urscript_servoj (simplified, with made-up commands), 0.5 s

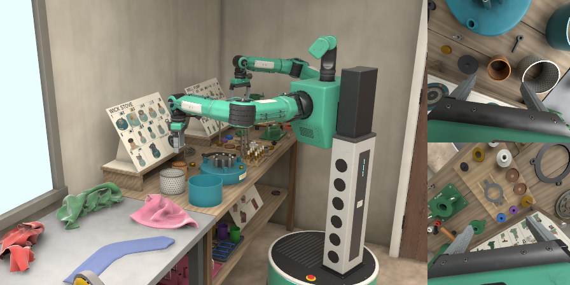R joints 103 6 -85 80 -78 98 -104, 572 80 1043, 0 0 -100, 0 100 0, 110. L joints 65 108 -66 104 97 -89 38, 350 672 940, -1 0 -100, -64 77 1, 93. Torso joints 547. Base. Camera -1226 1819 1570, 72 -62 -30, -65 -76 0
right: servoj([1.7931, 0.1048, -1.4861, 1.4013, -1.3696, 1.7116, -1.8213])
right: rq_move(0)
left: servoj([1.1426, 1.8775, -1.1555, 1.8177, 1.6916, -1.5498, 0.6566])
left: rq_move(39)
set_torso([0.547])
set_base([0.000, 0.000, 0.0000])

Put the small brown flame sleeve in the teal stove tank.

left: servoj([1.0948, 1.8732, -1.2613, 1.8267, 1.6668, -1.3910, 0.6593])
left: rq_move(51)
